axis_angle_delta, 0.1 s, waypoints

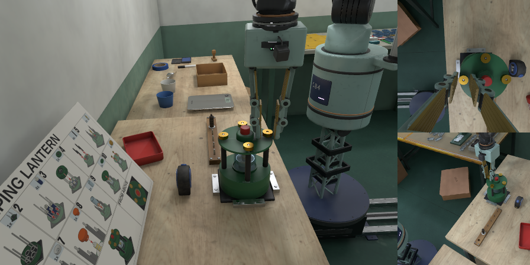R 704 466 179, 0 0 -100, 88 -47 0, 31. Base. Camera 1049 998 525, -26 -83 -49, -94 33 -6

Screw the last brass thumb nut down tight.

position: 0.0 0.0 0.0; rotation: 0.00 0.00 1.00 29.9
